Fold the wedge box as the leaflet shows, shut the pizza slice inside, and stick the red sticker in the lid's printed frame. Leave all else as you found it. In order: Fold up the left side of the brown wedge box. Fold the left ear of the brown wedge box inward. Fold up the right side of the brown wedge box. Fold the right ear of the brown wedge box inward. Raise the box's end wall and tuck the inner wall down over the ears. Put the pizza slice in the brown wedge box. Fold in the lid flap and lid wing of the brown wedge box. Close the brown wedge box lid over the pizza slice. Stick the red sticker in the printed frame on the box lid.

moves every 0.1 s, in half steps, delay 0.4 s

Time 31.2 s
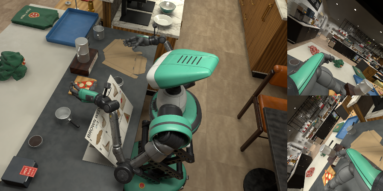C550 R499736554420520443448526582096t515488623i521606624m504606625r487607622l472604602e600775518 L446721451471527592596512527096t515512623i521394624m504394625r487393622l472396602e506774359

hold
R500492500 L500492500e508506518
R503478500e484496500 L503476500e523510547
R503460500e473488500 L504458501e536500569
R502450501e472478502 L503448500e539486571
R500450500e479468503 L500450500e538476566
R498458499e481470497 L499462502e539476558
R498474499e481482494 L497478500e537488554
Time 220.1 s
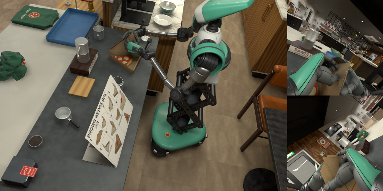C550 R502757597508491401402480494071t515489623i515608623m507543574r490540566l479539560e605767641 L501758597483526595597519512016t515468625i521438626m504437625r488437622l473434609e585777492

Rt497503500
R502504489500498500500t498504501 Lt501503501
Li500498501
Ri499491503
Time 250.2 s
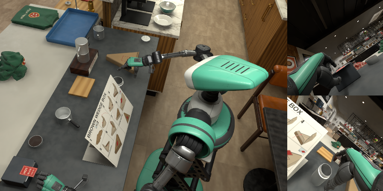C550 R499752505463593502407463506070t515489623i515604624m507543574r490541566l479539560e616728539 L406781351419547535543588481022t515479625i515428625m506456574r490460566l478461560e533754324

L500498497
hold
L500500497
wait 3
L489500506
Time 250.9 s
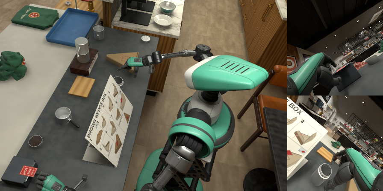C550 R499752505463593502407463506070t515489623i515604624m507543574r490541566l479539560e616728539 L406781350419547535543588481022t515479625i515428625m506456574r490460566l478461560e533754324

L477502511
L467504516
L467504516
L468504515500502500500
L472504513
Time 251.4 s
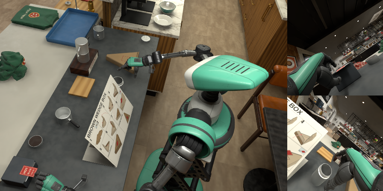C550 R499752505463593502407463506070t515489623i515604624m507543574r490541566l479539560e616728539 L404782351419547535543588481022t515479625i515428625m506456574r490460566l478461560e530753326

L482504508
hold
L500500500
hold
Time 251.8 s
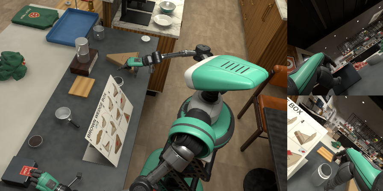C550 R499752505463593502407463506070t515489623i515604624m507543574r490541566l479539560e616728539 L397783354419547536542588481022t515479625i515428625m506456574r490460566l478461560e522752333

L500498500
Lt500494500i500505500
hold
Lt500494500i500505500
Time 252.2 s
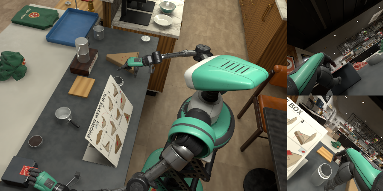C550 R499752505463593502407463506070t515489623i515604624m507543574r490541566l479539560e616728539 L396783355419547536543588481022t515479625i515428625m506456574r490460566l478461560e521751335

Lt500495500i500506500
Lt500495500i500505500
Li500506500
Lt500496500i500506500
Lt500495500i501506500
